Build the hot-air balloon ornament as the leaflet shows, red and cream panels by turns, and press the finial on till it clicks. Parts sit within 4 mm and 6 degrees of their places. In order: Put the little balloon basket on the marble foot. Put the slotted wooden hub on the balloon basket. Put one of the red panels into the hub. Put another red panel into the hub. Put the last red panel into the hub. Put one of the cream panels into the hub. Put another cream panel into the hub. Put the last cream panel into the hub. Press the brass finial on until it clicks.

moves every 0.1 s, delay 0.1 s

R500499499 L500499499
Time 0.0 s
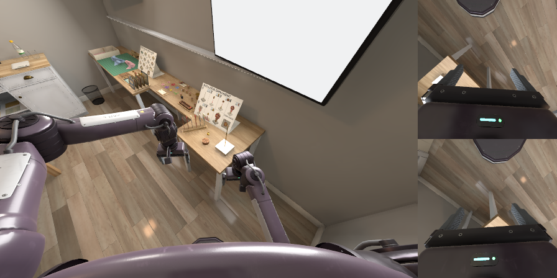C549 R532672319500600500400500494110e554625231 L457650336500600500400500495110e405554292

R501499492 L494495498
R501500480 L484488498
R502500467 L476483497e485485491
R502499458 L472480496e483481489
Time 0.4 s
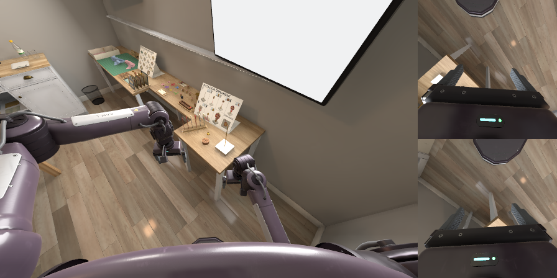C550 R532672311500600500400500494110e556624223 L451645336500600500400500494110e400550289

R502499456 L475481497e487486490
R502500460 L482487498e491491493
R503500469 L490493499
R503500480
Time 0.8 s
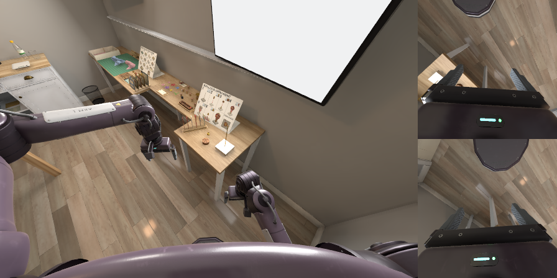C549 R534672295500600500400500494110e562620209 L443640336500600500400500495110e395546286

R502501488
hold
hold
R500499499
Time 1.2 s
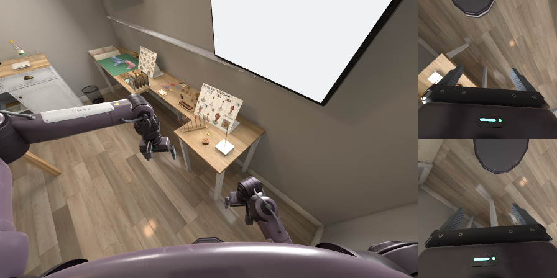C549 R534672292500600500400500494110e563619206 L443640336500600500400500495110e395546285

hold
hold
R501499498 L501498498
hold
hold
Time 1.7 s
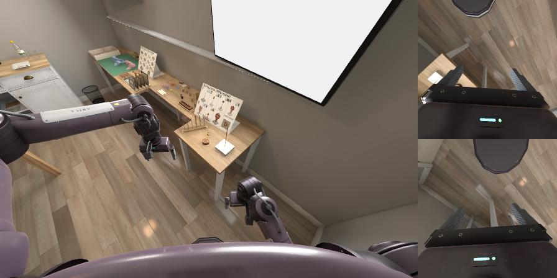C549 R534672291500600500400500494110e563619206 L443640336500600500400500495110e395546285

hold
B501501499
B502504497
B505509493
B508514489
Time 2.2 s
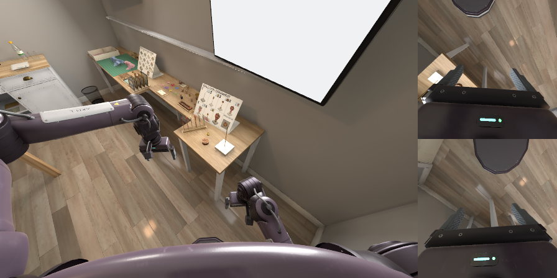C549 R533672292500600500400500494110e563619206 L442640336500600500400500495110e394546285

R498499500 B510519486
B512523483
B515526479
B517530476
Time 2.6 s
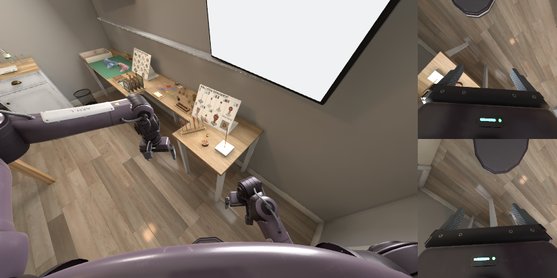C549 R534672292500600500400500494110e563619206 L443640336500600500400500495110e395546286

B519534473
B521538470
B523541468
B526544465
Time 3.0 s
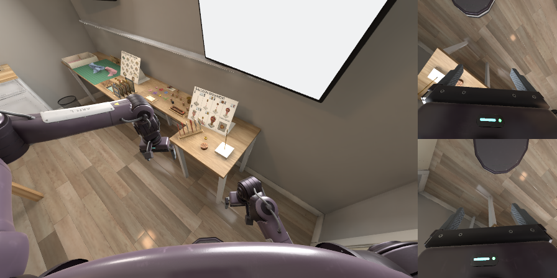C549 R533672292500600500400500494110e562619206 L442640336500600500400500495110e394546286

B528547462
B529550460
B530553458
B532555457
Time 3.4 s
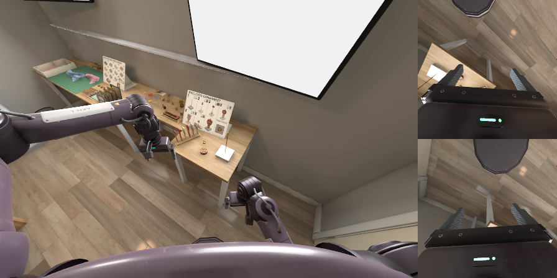C549 R534672292500600500400500494110e563619206 L443640336500600500400500495110e395546286

B533557455
B534558454
B535559453
B536560452
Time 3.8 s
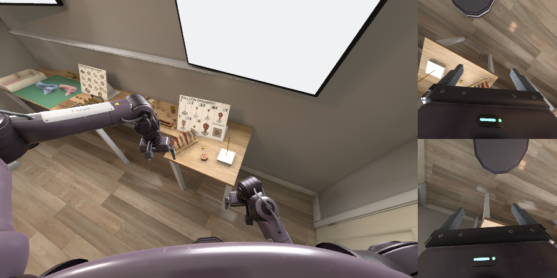C549 R534672292500600500400500494110e567619206 L443640336500600500400500495110e397546282

B536561451
B537562450
B537563450
B537562451
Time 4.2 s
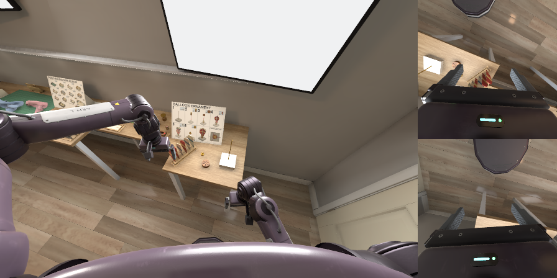C549 R534672292500600500400500494110e563619206 L443640336500600500400500495110e395546286

B536561451
B536560451
B535560452
B534558454
